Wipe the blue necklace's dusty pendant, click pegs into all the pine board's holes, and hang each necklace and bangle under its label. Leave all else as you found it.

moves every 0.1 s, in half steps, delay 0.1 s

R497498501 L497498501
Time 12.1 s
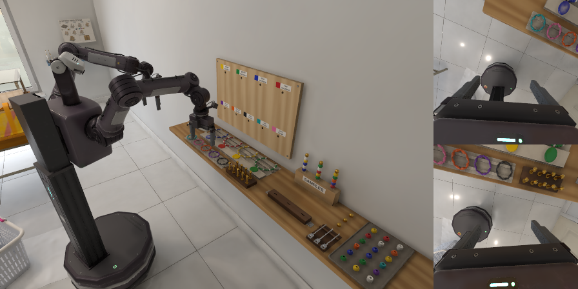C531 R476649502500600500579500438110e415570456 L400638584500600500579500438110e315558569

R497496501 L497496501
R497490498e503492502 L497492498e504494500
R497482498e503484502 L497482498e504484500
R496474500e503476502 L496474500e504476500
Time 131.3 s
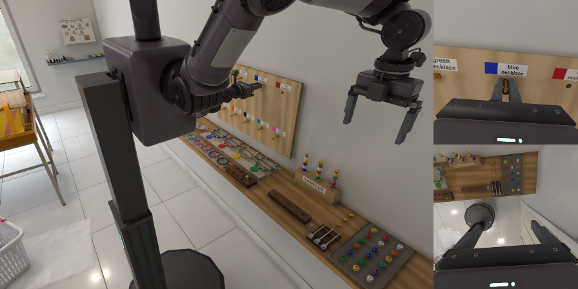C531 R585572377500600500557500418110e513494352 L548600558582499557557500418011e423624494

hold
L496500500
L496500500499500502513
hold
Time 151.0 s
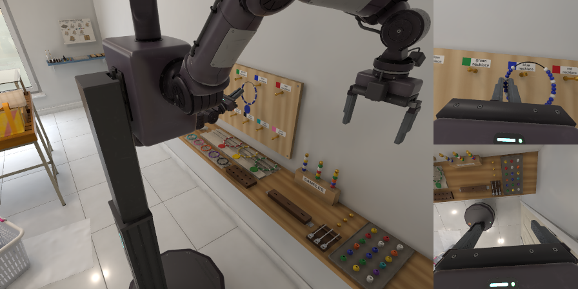C531 R584572377500600500557500418110e512494352 L526606559575458551557500418010e411624479

L498502503
L497502505
hold
hold
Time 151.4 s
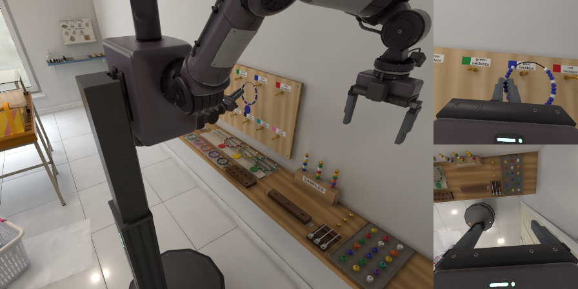C531 R585572377500600500557500418110e512494352 L526606559575458552557500418010e411624479

hold
L499500502
L514500511
L530498523
L538502530
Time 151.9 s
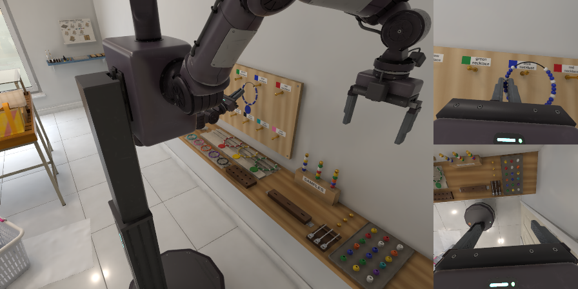C531 R584572377500600500557500418110e512494352 L528606560575458551557500418010e412624480

L536510529
L522520518
L507528507500500500517
L499518502
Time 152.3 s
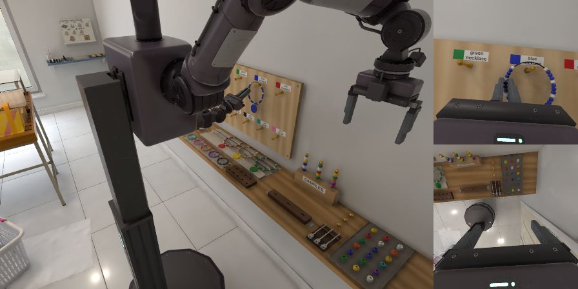C531 R585572377500600500557500418110e512494352 L536609566575458551557500418010e420625486

L497504501
hold
hold
hold
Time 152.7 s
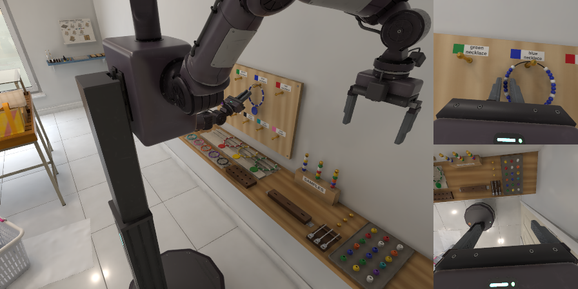C531 R584572377500600500557500418110e512494352 L536611566574457551557500418025e421625486

hold
hold
hold
hold
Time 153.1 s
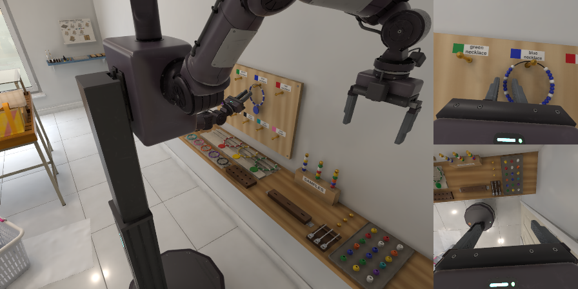C531 R585572377500600500557500418110e512494352 L536611566575458551557500418027e421625486

L496498500
L496496500
hold
hold
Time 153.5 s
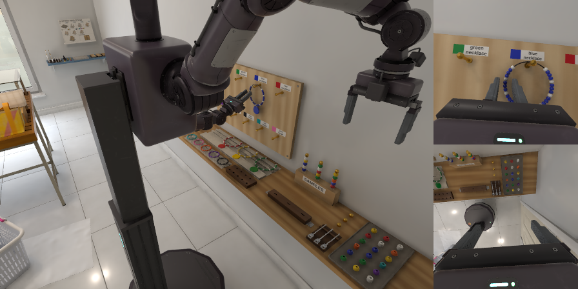C531 R584572377500600500557500418110e512494352 L536611566575458551557500418027e421625486

hold
hold
hold
hold
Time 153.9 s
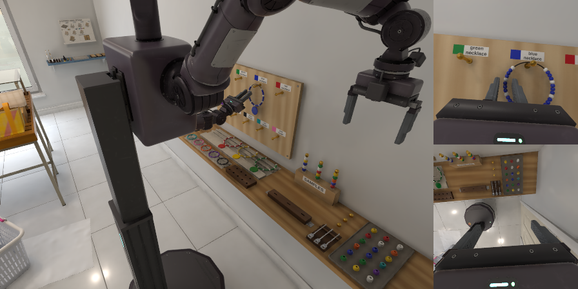C531 R584572377500600500557500418110e512494352 L536611566575458551557500418027e421625486

hold
hold
hold
hold
